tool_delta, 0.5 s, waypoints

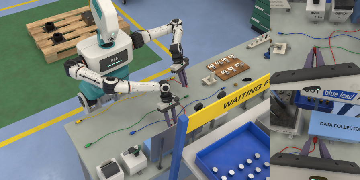R 209 1358 1043, 22 91 -36, -85 0 -53, 34. L 316 1315 1345, 30 90 -30, -70 0 -71, 12. Base. Camera 1412, -1 71 70, 100 1 0

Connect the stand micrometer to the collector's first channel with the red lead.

R483568452492501518500 L500500500500500500488 B500500500
